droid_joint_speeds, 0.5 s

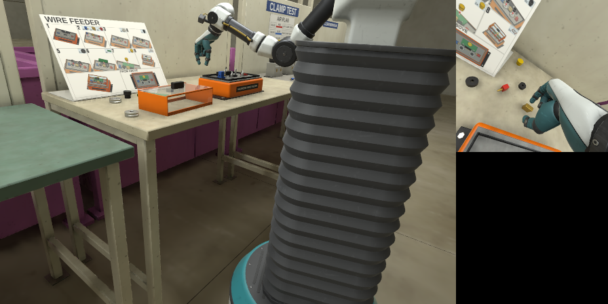R joints 31 12 86 -4 -83 23, 577 -357 970, -1 0 -100, 90 -44 -1, 19, tips 15 23 124, 15 70 126, 7 44 73, -10 40 66, -21 39 59. Torso joints 417. Base. Camera 93 870 1089, 25 -89 -38, -96 -29 6

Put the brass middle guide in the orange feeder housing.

[0.10, 0.10, -0.43, -0.04, 0.29, 0.21, 0.81, 0.000, 0.000, 0.000, 0.000, 0.000, 0.000, 0.000, 0.000, 0.000, 0.000, 0.000, 0.000, 0.000, 0.000, 0.000, 0.000, 0.000, 0.000, 0.000]
